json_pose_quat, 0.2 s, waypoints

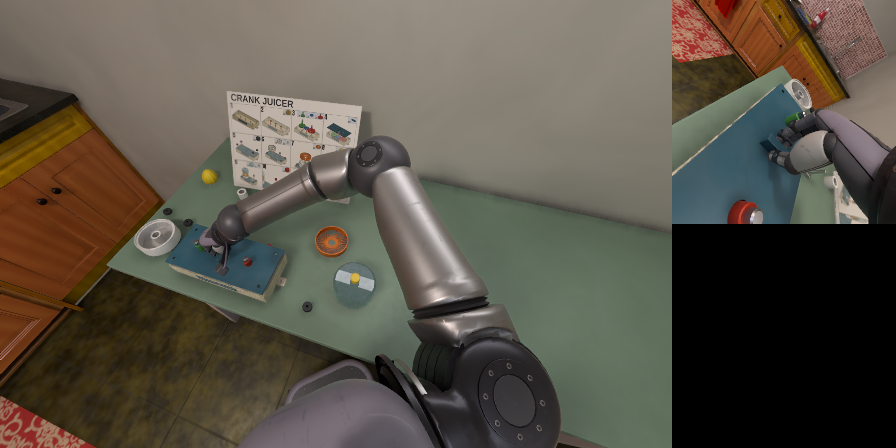R 502 137 79, 2 2 -100, 64 77 3, 6, tips 11 29 104, 18 48 105, 4 48 105, -8 36 47. Base. Head -22 55. Camera 119 -28 635, 53 -21 -82, -37 -93 0
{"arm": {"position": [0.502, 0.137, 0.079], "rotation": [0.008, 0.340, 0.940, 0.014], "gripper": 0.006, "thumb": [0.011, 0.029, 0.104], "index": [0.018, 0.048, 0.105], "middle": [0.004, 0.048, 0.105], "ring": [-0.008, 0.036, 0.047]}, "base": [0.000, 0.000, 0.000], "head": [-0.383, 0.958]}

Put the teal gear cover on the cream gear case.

{"arm": {"position": [0.502, 0.137, 0.073], "rotation": [0.008, 0.341, 0.940, 0.014], "gripper": 0.000, "thumb": [0.014, 0.055, 0.092], "index": [0.017, 0.033, 0.099], "middle": [0.004, 0.036, 0.099], "ring": [-0.008, 0.035, 0.047]}, "head": [-0.381, 0.957]}
